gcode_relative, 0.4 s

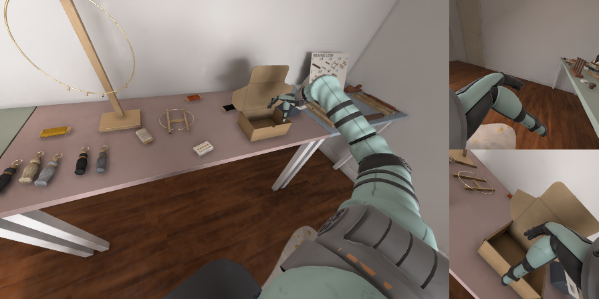R 497 -585 178, 10 8 -99, 99 -9 9, 81, tips 13 -10 103, 18 89 104, 3 90 105. L 476 643 115, 68 45 -58, 49 -87 -10, 81, tips 13 10 103, 18 -89 104, 3 -90 105. Base. Camera 173 -54 532, 52 -44 -74, -55 -83 11

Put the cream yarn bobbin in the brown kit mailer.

T1 G91 G1 X-2.5 Y-0.3 Z1.5 A-0.1 B-0.1 C0.0 S80.6
T2 G91 G1 X-2.3 Y0.1 Z1.3 A0.0 B-0.2 C0.0 S80.6
M100 (base) 37.9 -103.8 -4.6
